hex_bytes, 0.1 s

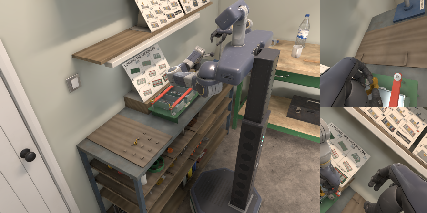R 346 640 1687, -46 88 16, -83 -48 29, 30, tips 15 24 125, 24 69 125, 6 69 125, -10 40 66, -21 40 59. L 208 843 1629, 0 100 -1, 13 -1 -99, 4, tips 19 -33 107, 18 -58 109, 7 -45 62, -10 -43 56, -22 -42 51. Base. Camera 1038, -4 57 82, 100 7 0

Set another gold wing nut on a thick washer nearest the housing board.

800800800800800800AF780080080080080080080080080080080080080080080089E7AB862800800800FFF800800800800800800800800800800800800800800800800800800
